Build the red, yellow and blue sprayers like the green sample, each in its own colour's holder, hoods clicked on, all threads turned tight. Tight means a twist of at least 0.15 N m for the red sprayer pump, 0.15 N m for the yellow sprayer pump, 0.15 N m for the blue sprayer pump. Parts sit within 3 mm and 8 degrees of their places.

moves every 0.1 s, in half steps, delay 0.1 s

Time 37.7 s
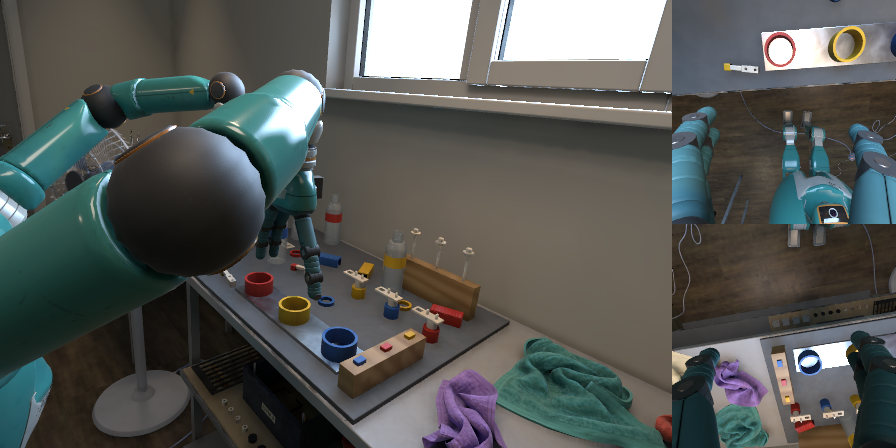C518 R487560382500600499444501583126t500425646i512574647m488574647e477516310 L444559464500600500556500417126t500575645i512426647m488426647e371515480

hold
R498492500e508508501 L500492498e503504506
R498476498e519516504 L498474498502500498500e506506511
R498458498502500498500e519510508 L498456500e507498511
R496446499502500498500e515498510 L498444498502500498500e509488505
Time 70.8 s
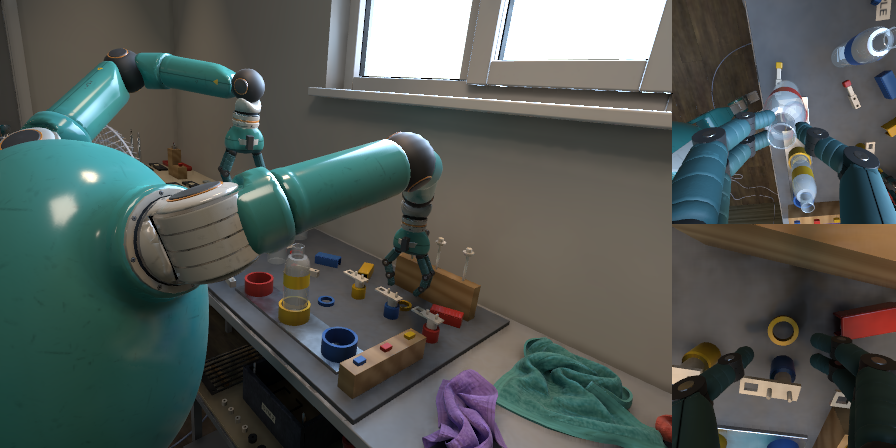C518 R552607473501600499582498443055t500461646i512534647m488534647e529521408 L449558484493599508588502548018t500518645i512484646m488482646e379495495

R500500500t500514498i500493499m500492499 L557544456502524502500
Rt500497501i500507501m500507501 L535534473502514500500
L515522488500506500500
Ri500506501 L504510498500502500500
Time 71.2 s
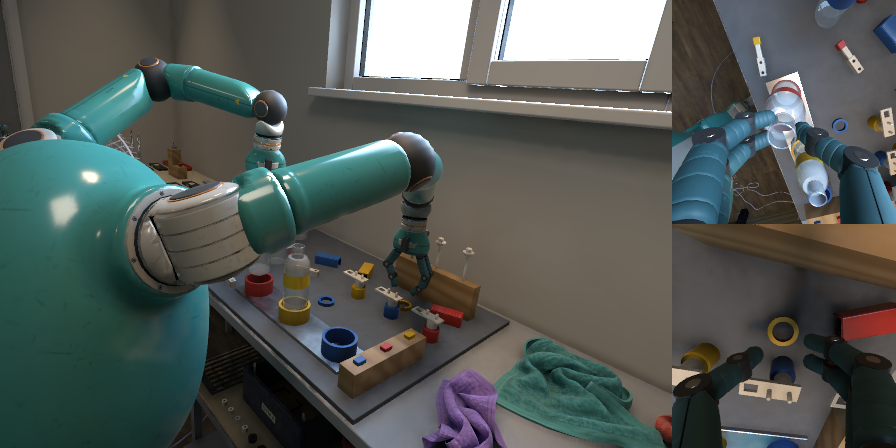C518 R552607473501600499582498443038t500471644i512527646m488527646e529521408 L462567475494599511595503532018t500518645i512484646m488482646e395499493

hold
L500500500
hold
hold
hold
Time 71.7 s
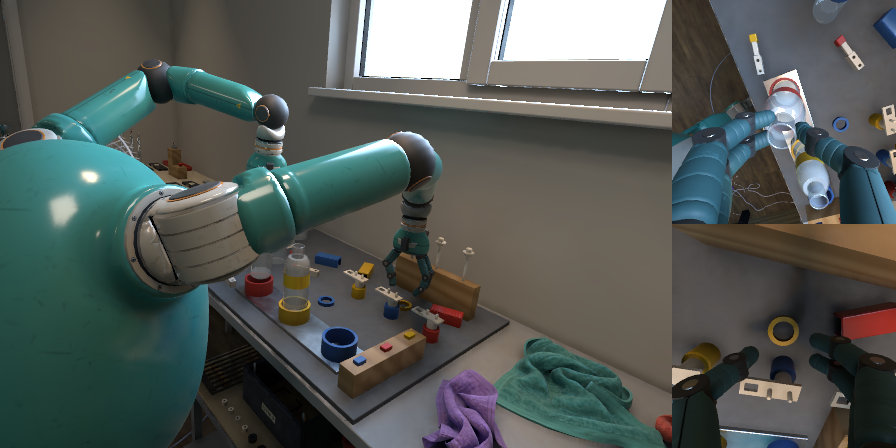C518 R552607473501600499582498443050t500466645i512533647m488533646e528521408 L462568474494599511595503531018t500518645i512484646m488482646e396500493

L500498500
L500496500
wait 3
L498502500
L498506500
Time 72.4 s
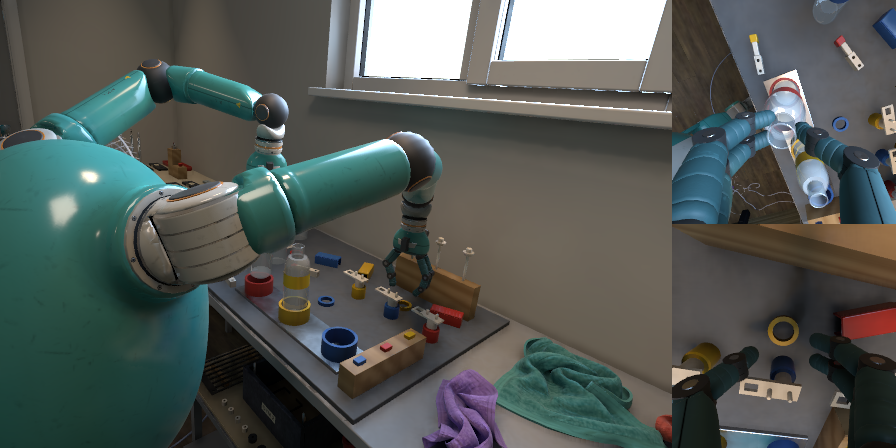C518 R552607473501600499582498443050t500466645i512533647m488533646e529521408 L462568474494599511595503531018t500518645i512484646m488482646e396499493

L500510498498500502500
L500512498
L500512498
L500512500
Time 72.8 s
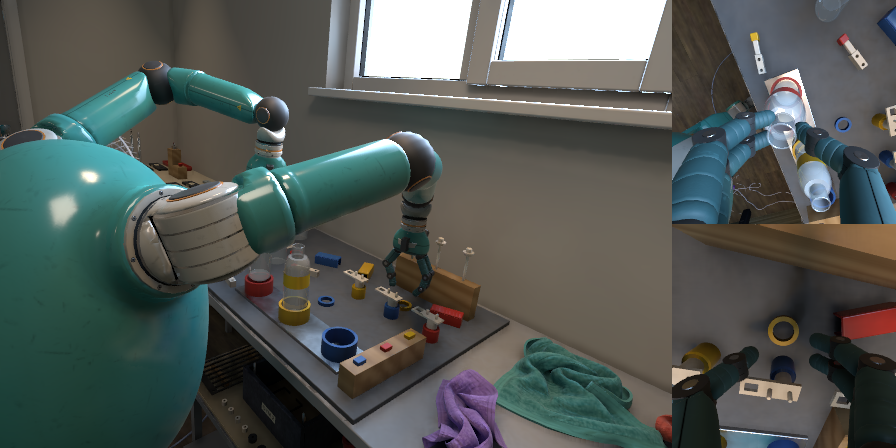C518 R552607473501600499582498443050t500466645i512533647m488533646e529521408 L462570474493599510595504531018t500518645i512484646m488482646e396500493

L502508498
L503504494
L501504494
L500506498498500500500
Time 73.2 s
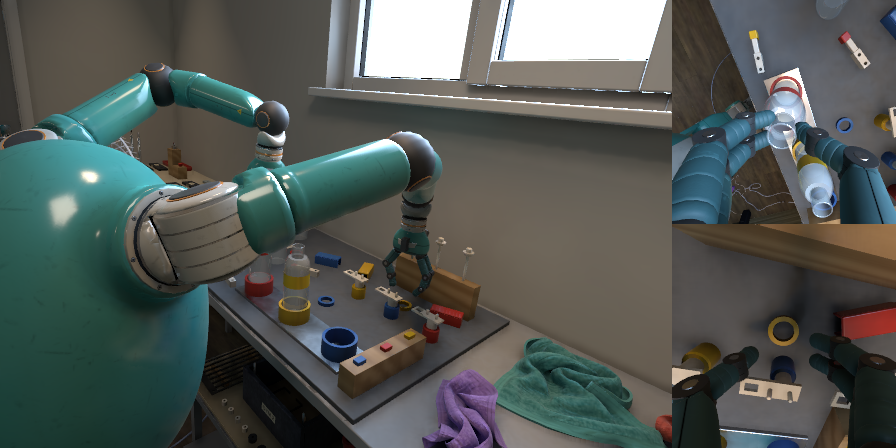C518 R552607473501600499582498443050t500466645i512533647m488533646e528521408 L462571473493599510595504531018t500518645i512484646m488482646e397501493

L498508502
L499506504
hold
hold
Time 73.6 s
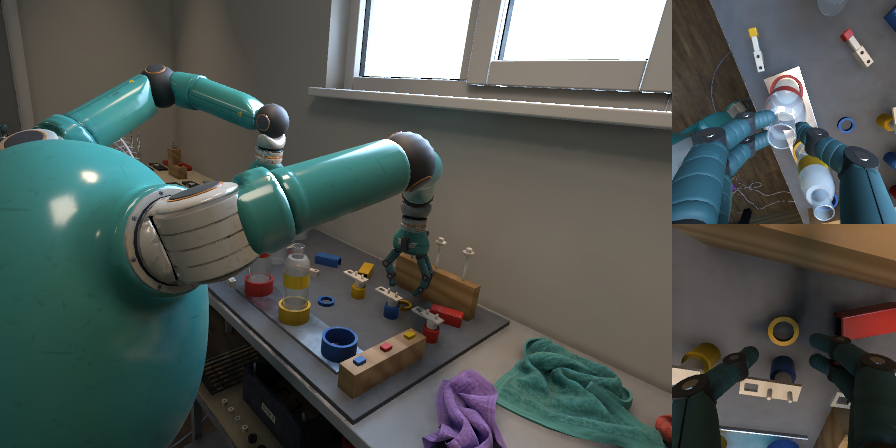C518 R552607473501600499582498443050t500466645i512533647m488533646e529521408 L462573473493599509595504531018t500518645i512484646m488482646e397502494

Rt500501500i500499500
R500506502t500502500i500498500m500499500 L499502504498500498500
R502514504t500506499i500495499m500496500 L497506508494500499500
R503528506t500502500i500498500m500499500 L494514517490500497500
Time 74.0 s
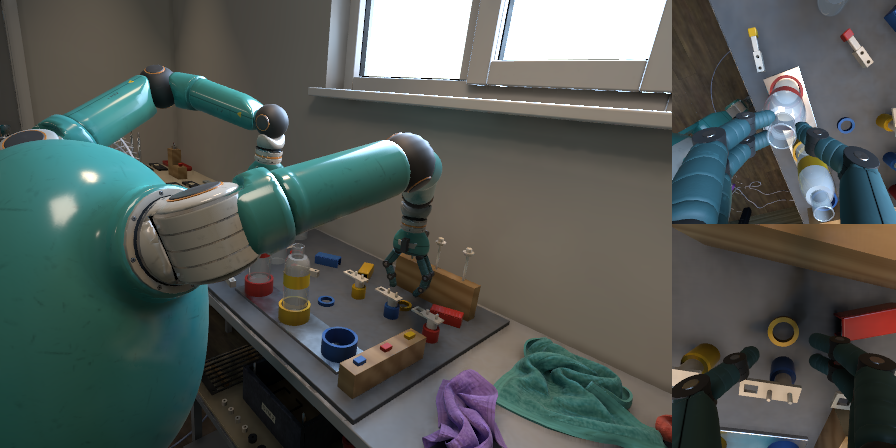C518 R552608473501600499582498443048t500467645i512532647m488533646e528522408 L462573474493599508595504531018t500518645i512484646m488482646e396502494

R503540506t500506499i500495499m500495499 L495520521487500496500
R500546502t500498500i500501500m500499500 L494522519487500496500
R500540500 L496520515492500497500
R500528500t500497501m500501501 L497514508
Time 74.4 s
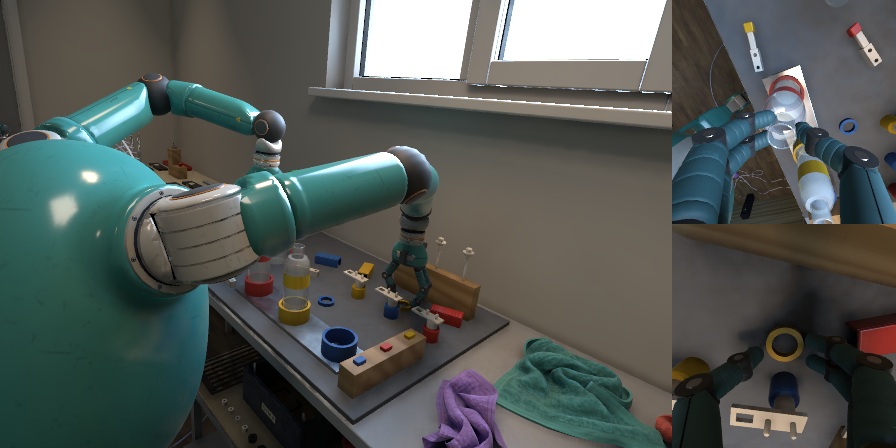C518 R552616474501600499582498443042t500470645i512529646m488530646e528527410 L461578478496600499595504530018t500518645i512484646m488482646e392507498

R500516500t500504501i500496501m500497501 L498508502t500491497i500507498m500507498
R500506500t500504500m500496500 L500502500500500500500t500497499i500502499m500502499
Rt500505500m500495500 Lt500501500i500499500m500499500
Rt500505500i500494500m500495500 Lt500502500i500498500m500498500
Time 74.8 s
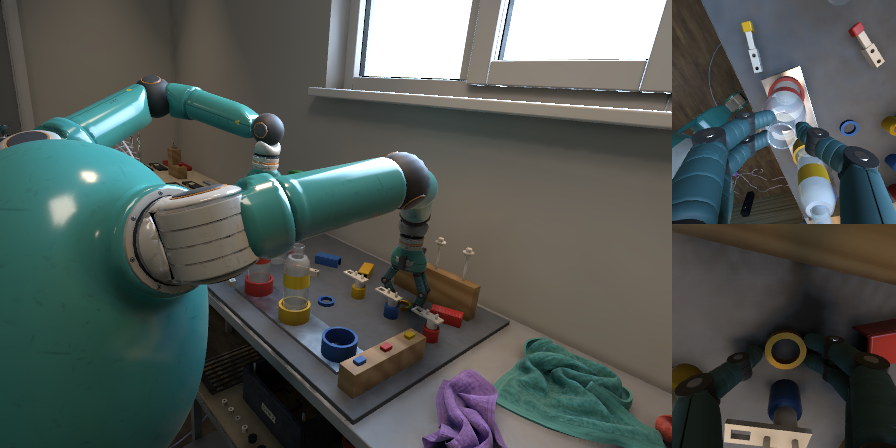C518 R552619474501600499582499443040t500470646i512527647m488528647e528530411 L460579478496600498595504531019t500518645i512483646m488482646e391508499

Rt500505500m500495500 Lt500503500i500497500m500497500
Rt500505500i500494500m500495500 Lt500504500i500496500m500496500
Rt500501500i500499500m500499500 Lt500506500i500494500m500495500
Rt500506498i500495498m500497499 Lt500504500
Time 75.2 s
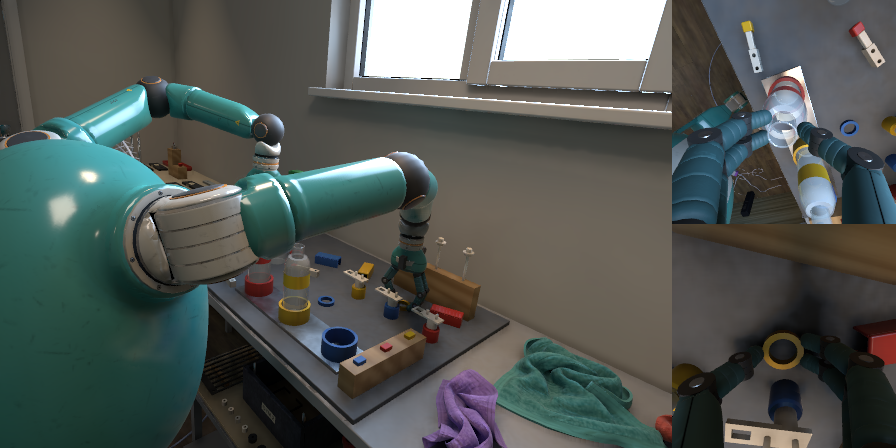C518 R552619474501600500582499443035t500471646i512524647m488524647e528530410 L460579478496600498595504531027t500522645i512479646m488478647e391508499

Rt500512497i500492498m500493498
Rt500516495i500490497m500490497
hold
Ri500491497
Rt500514496 L502496500
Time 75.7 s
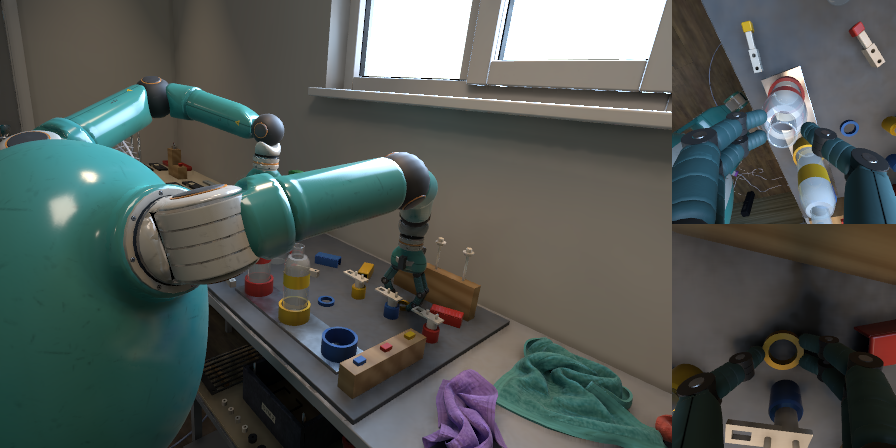C518 R552619474501600500582499443033t500472645i512522646m488523646e528530411 L460579478496600498595504531033t500525645i512475646m488475647e391508499

L500488500
L500476500e497484492
L500464500e495478491
L502458500
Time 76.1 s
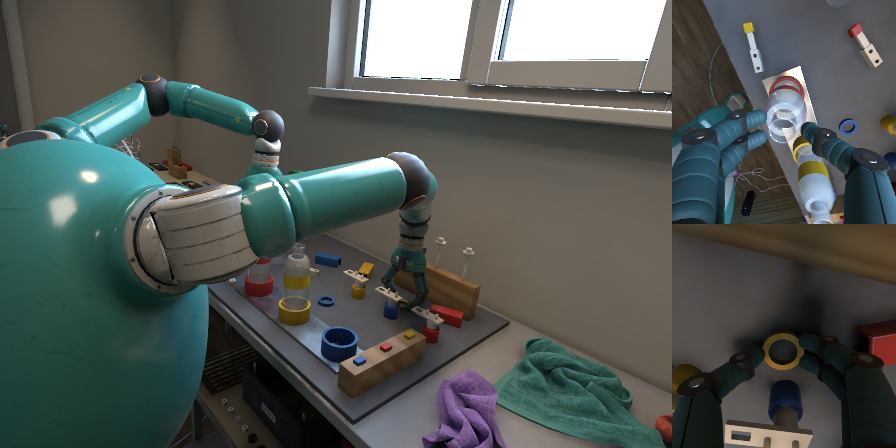C518 R552619474501600500582499443033t500472645i512522646m488523646e528530411 L460576478496600498595504530033t500525645i512475646m488475647e391507498

L500466500
L500476500
L500488500
hold
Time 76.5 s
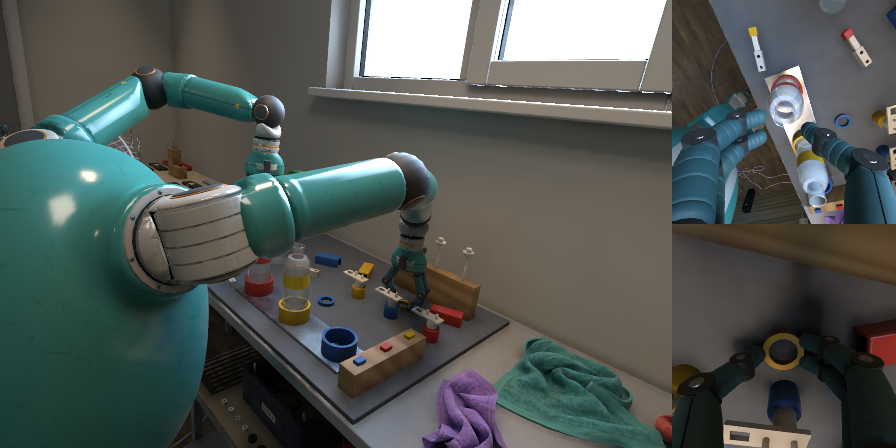C518 R552619474501600499582499443032t500473645i512523646m488523646e528530411 L460569478496600498595504531034t500525645i512475646m488475647e390503497

hold
hold
R500494498 L502500518500496500500
R500484498 L505500538500488500500
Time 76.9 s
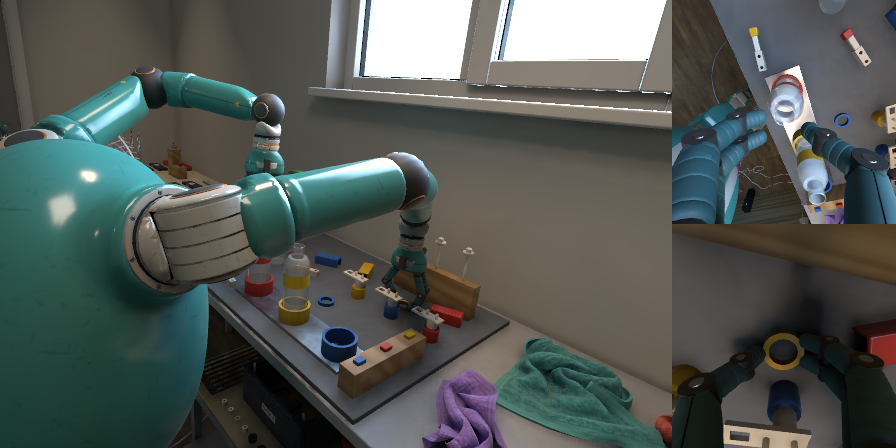C518 R552619474501600499582499443032t500473645i512523646m488523646e528530411 L460568479496600498595504531034t500525645i512475646m488475647e390503497

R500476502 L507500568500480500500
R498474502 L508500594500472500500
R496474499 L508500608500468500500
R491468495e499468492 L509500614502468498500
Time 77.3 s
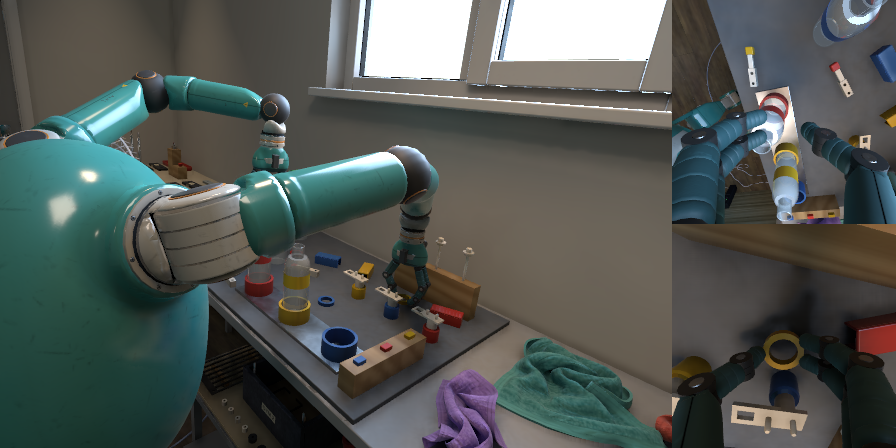C518 R552614474501600499582498443032t500473645i512523646m488523646e528527410 L462568496496600497588504547034t500525645i512475646m488475647e389506498

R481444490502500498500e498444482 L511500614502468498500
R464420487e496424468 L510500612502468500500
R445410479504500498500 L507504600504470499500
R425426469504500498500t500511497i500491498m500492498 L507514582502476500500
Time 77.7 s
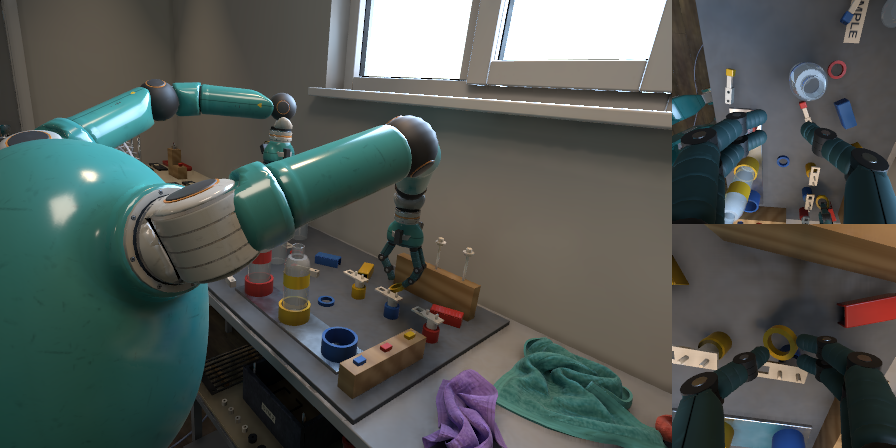C518 R546600472503600501582498443019t500481643i512517645m488517645e528515405 L464568520498600497574504567034t500525645i512475646m488475647e393510499

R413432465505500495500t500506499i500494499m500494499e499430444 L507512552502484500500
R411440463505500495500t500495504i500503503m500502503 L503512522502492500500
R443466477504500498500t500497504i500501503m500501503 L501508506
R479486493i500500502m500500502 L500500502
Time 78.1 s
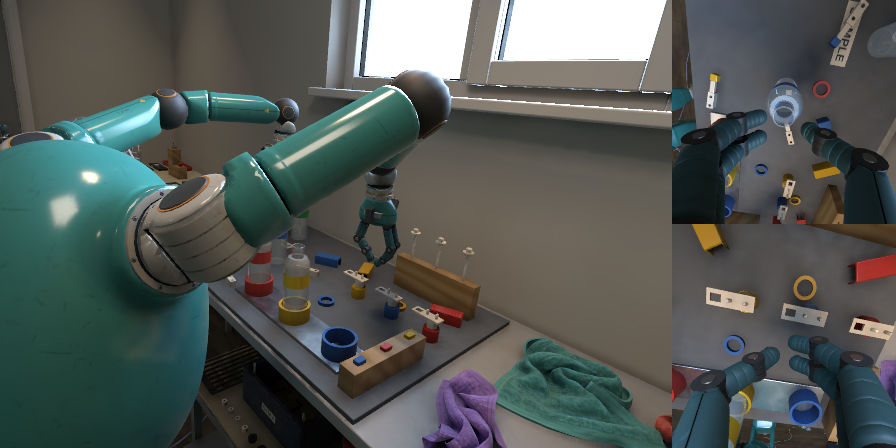C518 R528586465506600506582498443011t500485643i512513645m488514645e527499394 L465571530498600498567503574034t500525645i512475646m488475647e398515499

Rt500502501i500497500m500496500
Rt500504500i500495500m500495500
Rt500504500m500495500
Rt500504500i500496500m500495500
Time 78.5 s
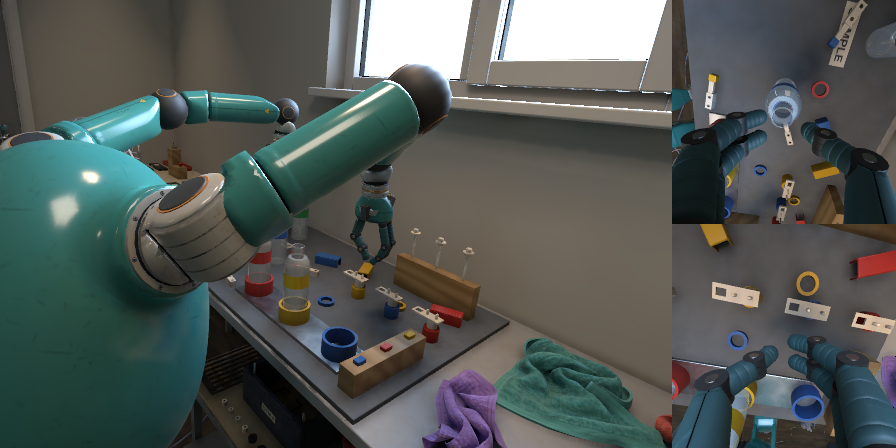C518 R527586464506600506582498443007t500486645i512511646m488511647e526497393 L465571530498600498567503574034t500525645i512475646m488475647e398515499

Rt500504500i500495500m500495500
Rt500504500m500495500
R504504501t500495500i500507500m500508500
R515512506t500485500i500517500m500517500
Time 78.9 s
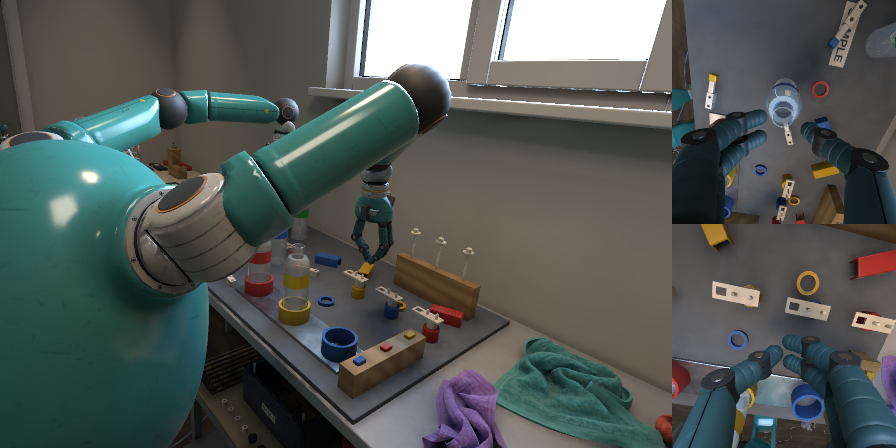C518 R527586464506600505582498443000t500491645i512506646m488506647e526498393 L465571530498600498567503574034t500525645i512475646m488475647e398515499

R530526512498500502500t500477500i500525500m500525500
R553548523495500505500t500480500i500521500m500521500
R573564531493500505500m500514500
R575570533495500505500
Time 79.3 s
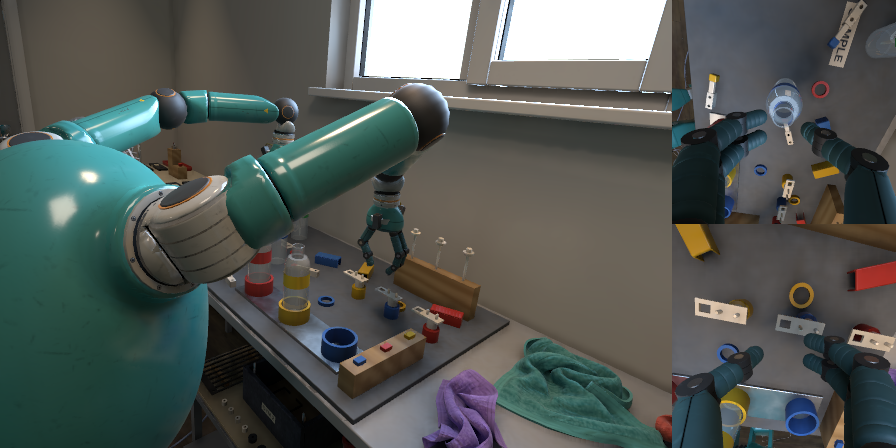C518 R534591467504600503582498443039t500471645i512528647m488527647e528504397 L465571530498600498567503574034t500525645i512475646m488475647e398515499

R564566528496500502500
R539548517496500502500
R517528508
R506512503
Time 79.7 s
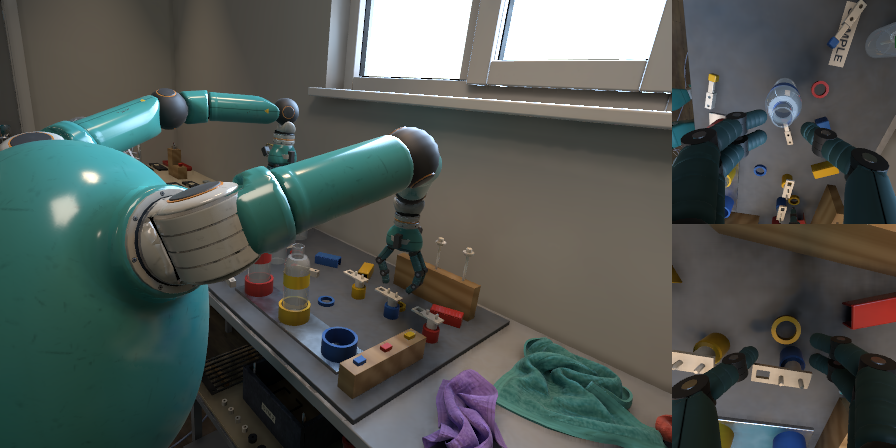C518 R548606473501600499582498443051t500465645i512533646m488533647e529519406 L465571530498600498567503574034t500525645i512475646m488475647e398515499

hold
hold
Ri500499500m500499500
R500504498t500502500m500498500
R502514498t500506499i500495499m500495499
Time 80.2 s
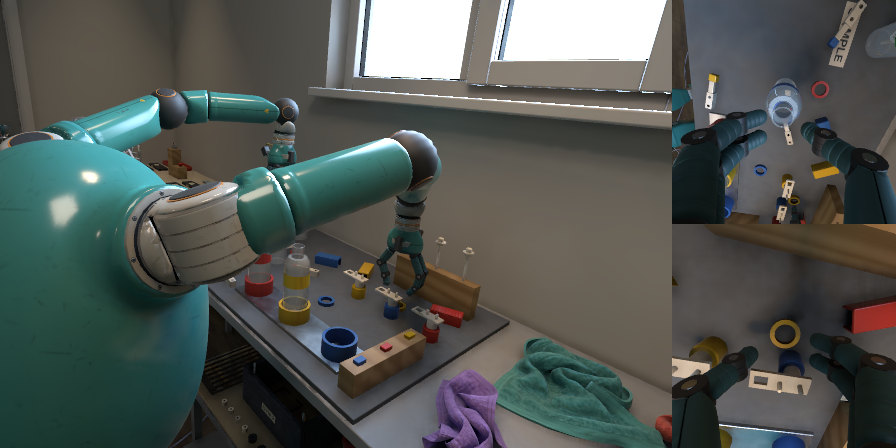C518 R548607473501600499582498443050t500465645i512533646m488533647e529521407 L465571530498600498567503574034t500525645i512475646m488475647e398515499

R502530498t500502500i500499500m500498500
R502542500t500506499i500495499m500495499
R500546500t500499501i500500501m500501501
R498542502m500501500
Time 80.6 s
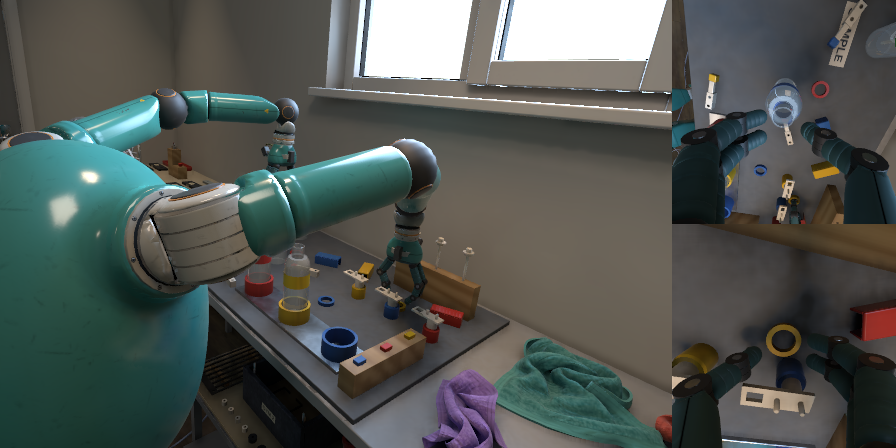C518 R549614472501600499582498443042t500470645i512530646m488529646e530524407 L465571530498600498567503574034t500525645i512475646m488475647e398515499

R498530500
R500516500t500504500i500496500m500496500
Rt500505500i500495500m500495500
Rt500505500i500494500
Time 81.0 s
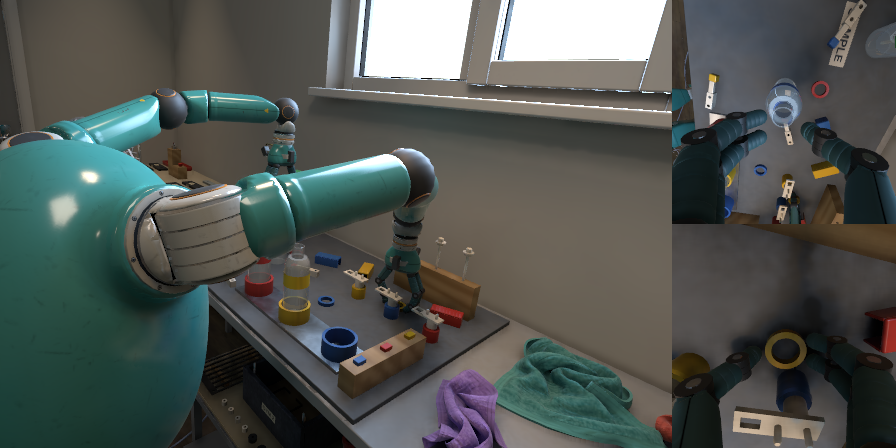C518 R548619473501600499582498443044t500469646i512530647m488530646e530528408 L465571530498600498567503574034t500525645i512475646m488475647e398515499

Rt500506500i500495500m500495500
Ri500495500m500495500
Rt500506500i500494500m500495500
Rt500504499i500498499m500499500
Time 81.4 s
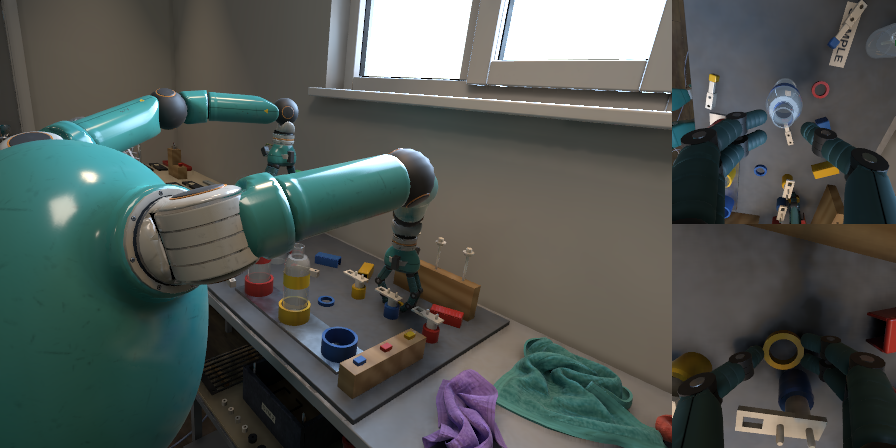C518 R548619473501600500582499443035t500471646i512524647m488524647e530528408 L465571530498600498567503574034t500525645i512475646m488475647e398515499

Rt500509497i500495498m500496498
Rt500514495i500492497m500492497
Rt500516495i500491497m500491497
hold
Rt500514496i500491497
hold
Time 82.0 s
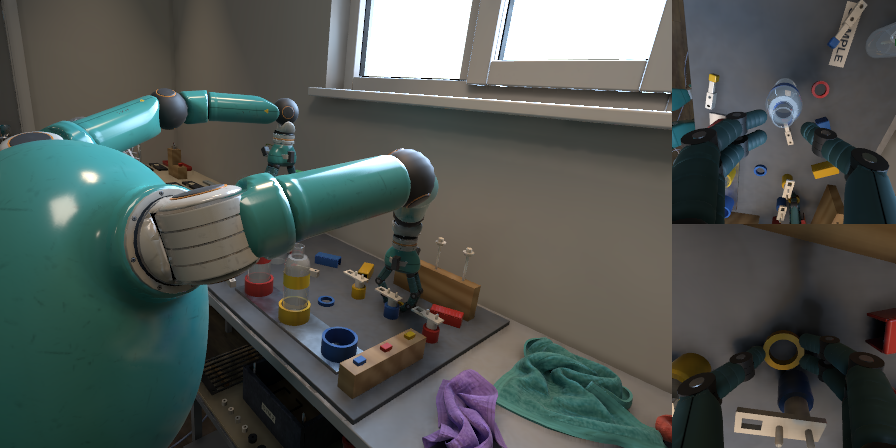C518 R548619473501600499582499443033t500473645i512523646m488523646e530528408 L465571530498600498567503574034t500525645i512475646m488475647e398515499

hold
R504494498e496488502 L500496500
R504484498e496482501 L500492500
R500476500
R498474500
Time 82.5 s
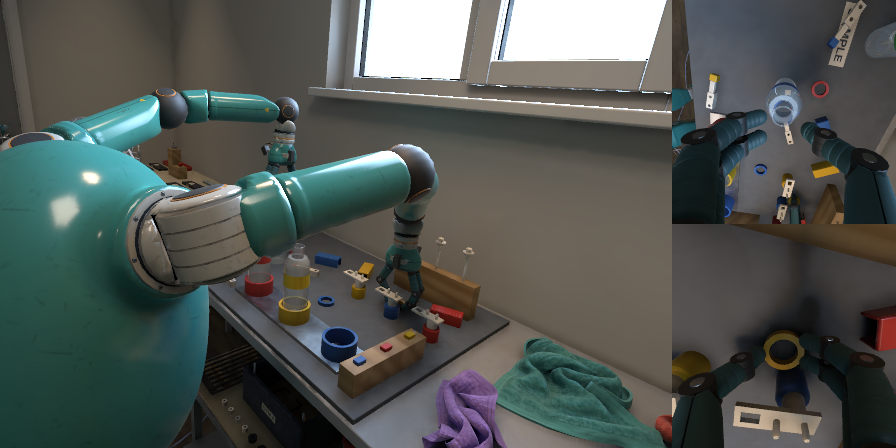C518 R548618472501600499582498443033t500473645i512523646m488523646e529526409 L465570530498600498567503574034t500525645i512475646m488475647e398514499

R498472500 L498506498
R500464500 L500510498
R500454500 L500506500
R500448500
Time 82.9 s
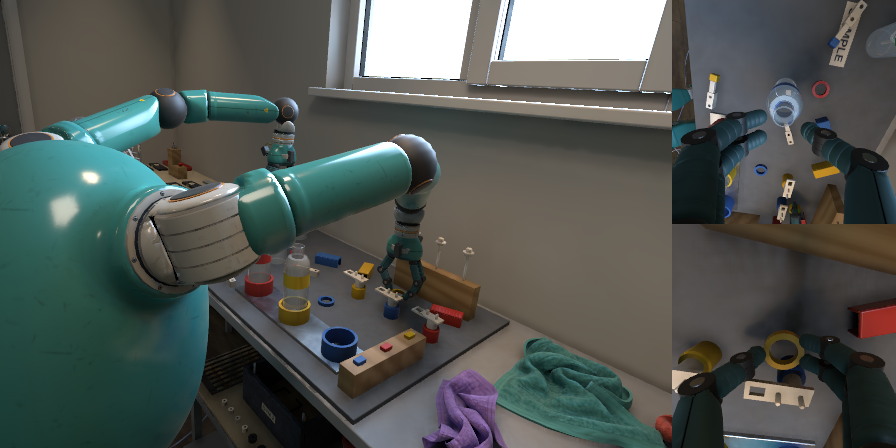C518 R548610472501600499582498443033t500473645i512523646m488523646e529522407 L465571530498600498567503574034t500525645i512475646m488475647e397514499

R496458499
R487472494
R466468486502500498500
R443450477505500495500
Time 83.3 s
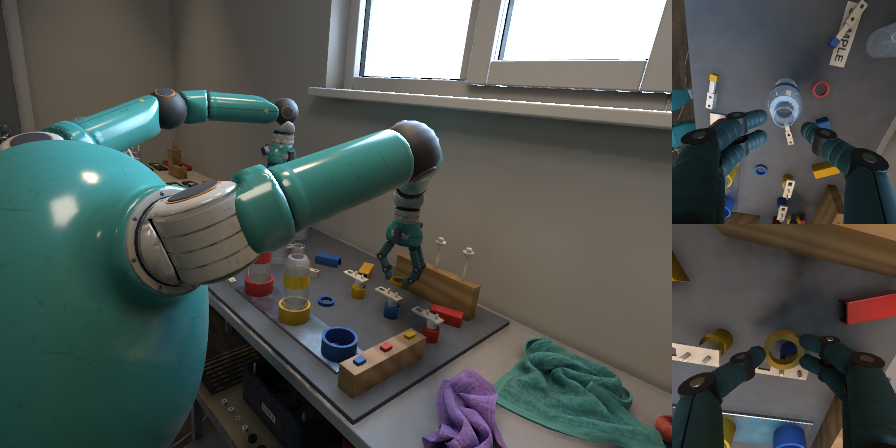C518 R546601472502600499582498443033t500473645i512523646m488523646e529517405 L465571530498600498567503574034t500525645i512475646m488475647e397515499

R421438468507500495500
R407436464505500495500e482420454
R402438462505500495500
R400438460507500495500
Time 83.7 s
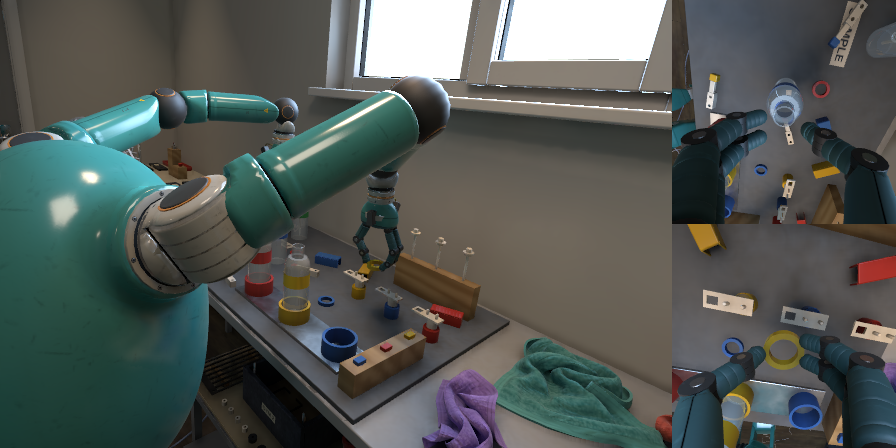C518 R528587465506600505582498443033t500473645i512523646m488523646e527501395 L465571530498600498567503574034t500525645i512475646m488475647e397515499

R400438458505500495500
R400438460505500495500e467438466
R398442461507500495500e460442469
R398452461507500495500e467456476
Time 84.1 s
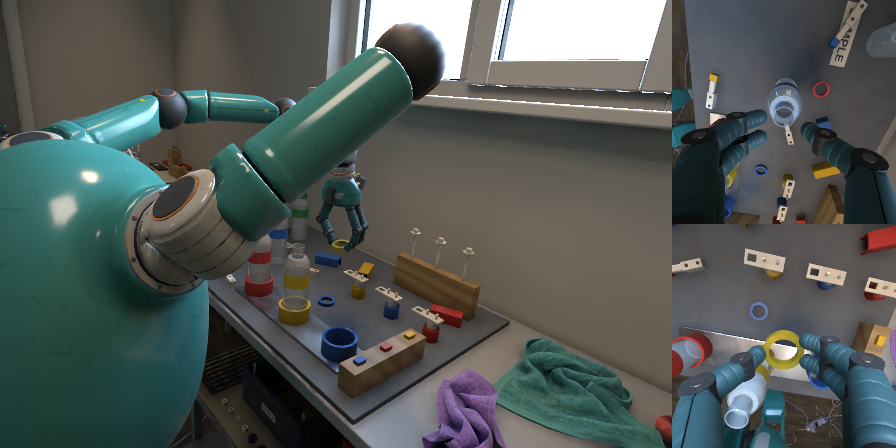C518 R506573456510599511582498443033t500473645i512523646m488523646e521487386 L465571530498600498567503574034t500525645i512475646m488475647e398515499

R407478464505500495500e479476491
R423500470504500498500
R451508482
R475514491502500500500
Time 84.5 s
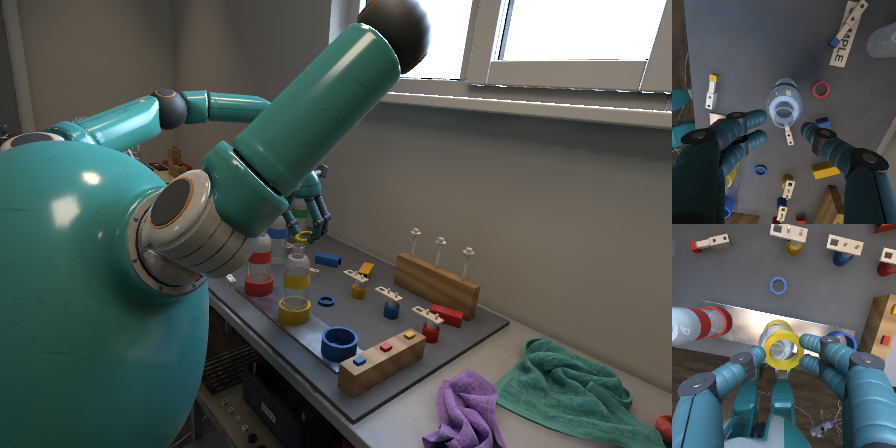C518 R487569449513598515582498443033t500473645i512523646m488523646e515479383 L465571530498600498567503574034t500525645i512475646m488475647e397515499

R492512497
hold
hold
hold
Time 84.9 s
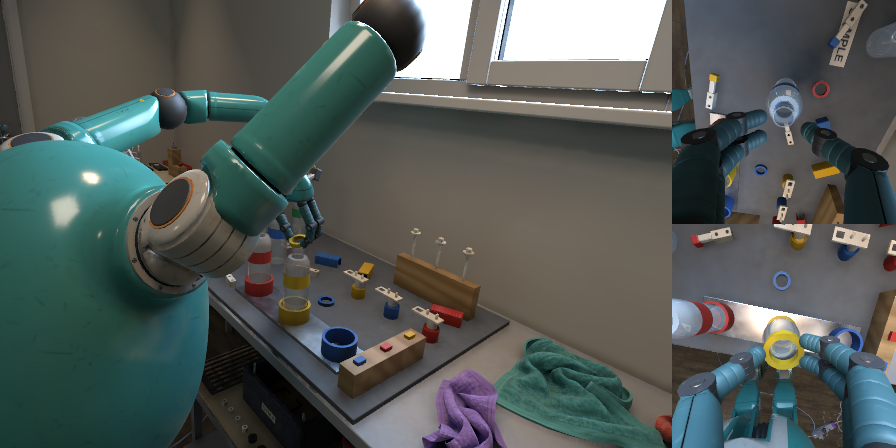C518 R485571449514598516582498443033t500473645i512523646m488523646e513479385 L465571530498600498567503574034t500525645i512475646m488475647e397515499

hold
R498504500
R496508501
R496510501
R498508500
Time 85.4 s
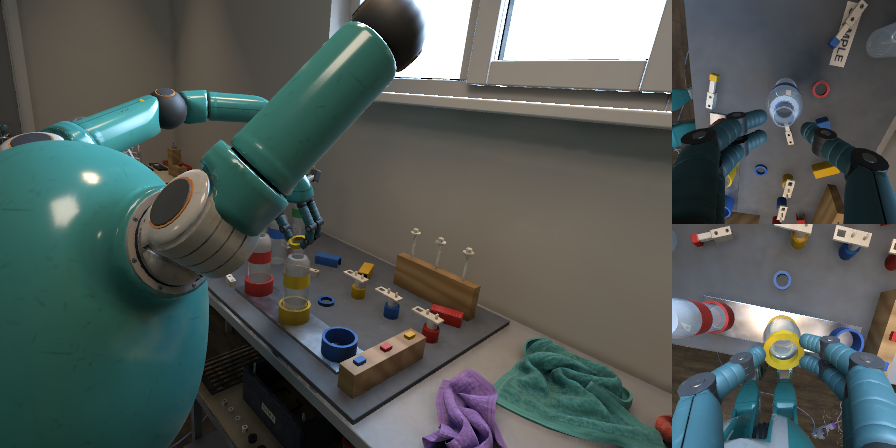C518 R485572449513598516582498443033t500473645i512523646m488523646e513479385 L465571530498600498567503574034t500525645i512475646m488475647e397515499

R502506504
R505502505498500502500
R503502506491500507500
R503504506481500512500
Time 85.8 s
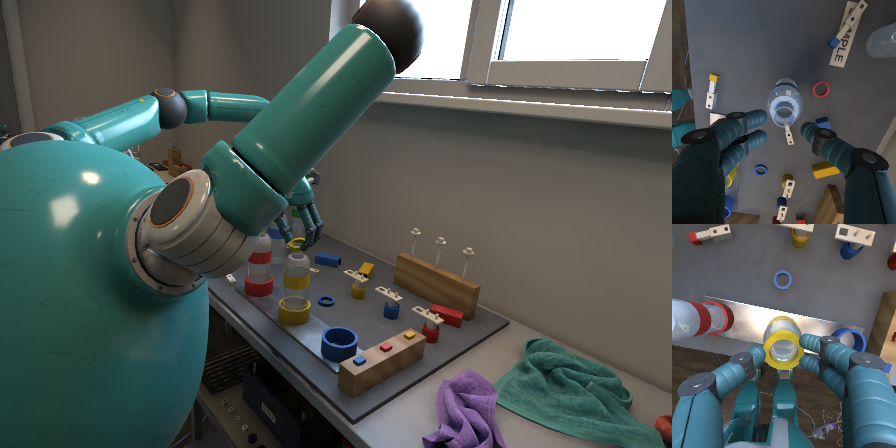C518 R485573449513598515582498443033t500473645i512523646m488523646e514479386 L465571530498600498567503574034t500525645i512475646m488475647e397515499

R503508506478500515500
R502508504481500512500
R500510500489500507500
R500510500
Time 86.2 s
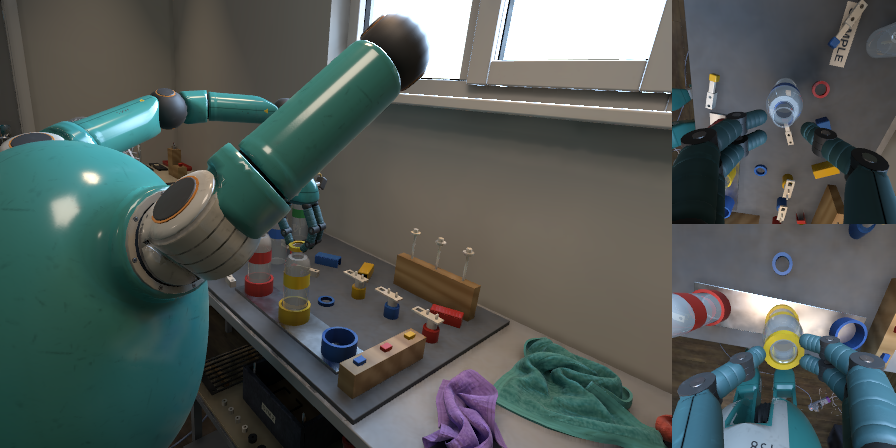C518 R485575450504600501582498443033t500473645i512523646m488523646e517484391 L465571530498600498567503574034t500525645i512475646m488475647e397515499

R500510498
R500512500500500500500
R500512500
R500512500498500502500
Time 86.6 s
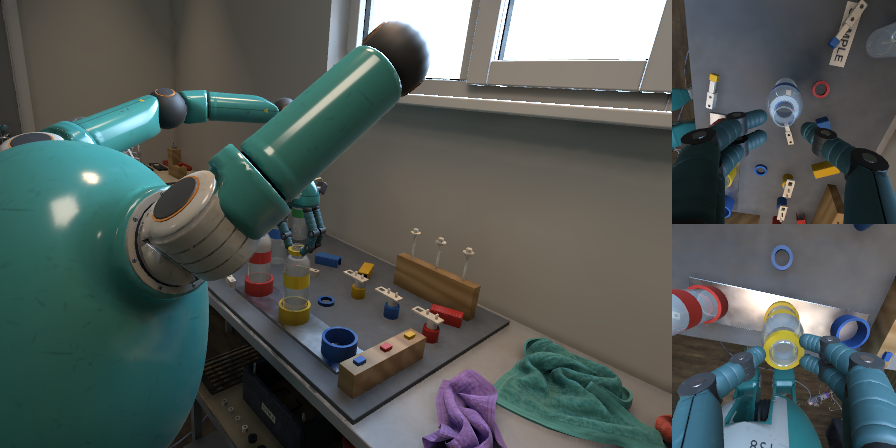C518 R485577450502600499582498443033t500473645i512523646m488523646e517486392 L465571530498600498567503574034t500525645i512475646m488475647e397515499

R500512500
R500508500
hold
hold
